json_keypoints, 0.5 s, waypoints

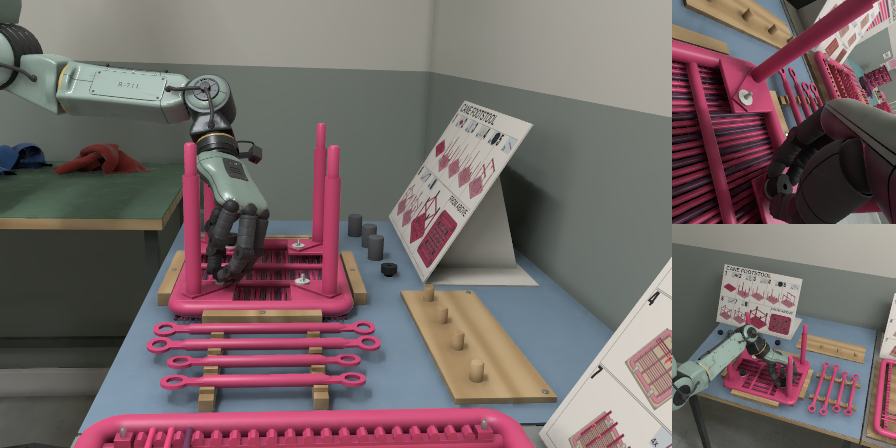R 525 -89 54, -19 -24 -95, 77 -64 1, 15, tips 14 37 148, 32 69 149, 8 74 149, -13 52 67. Base. Camera 834 -947 372, -16 95 -27, 98 18 3
{"arm": {"points": [547.4, -60.1, 168.0, 511.2, -77.9, 53.6, 538.3, -100.3, 53.9], "thumb": [13.7, 37.1, 147.9], "index": [31.8, 68.8, 149.0], "middle": [7.5, 73.8, 149.3], "ring": [-13.4, 52.0, 67.3]}, "base": [0.0, 0.0, 0.000]}

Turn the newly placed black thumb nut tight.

{"arm": {"points": [541.5, -58.1, 169.3, 506.4, -79.9, 55.1, 538.6, -99.5, 55.1], "thumb": [13.9, 35.5, 148.1], "index": [31.9, 69.8, 149.1], "middle": [7.8, 75.6, 149.0]}}
